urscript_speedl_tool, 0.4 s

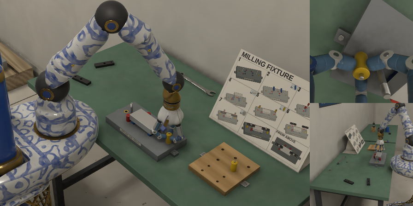R 93 1145 1329, -1 100 1, -67 -1 74, 16, tips 0 -16 131, 14 8 131, -14 7 132. Base. Camera 1196, 2 60 80, 100 -4 0

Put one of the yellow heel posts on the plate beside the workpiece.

speedl(in_tool([0.000, -0.001, 0.004, 0.00, 0.00, 0.00]), a=5)
rq_move(229)
set_thumb([0.000, -0.013, 0.008])
set_index([0.022, 0.008, 0.012])
set_middle([-0.022, 0.010, 0.013])
set_base([0.000, 0.000, 0.000])
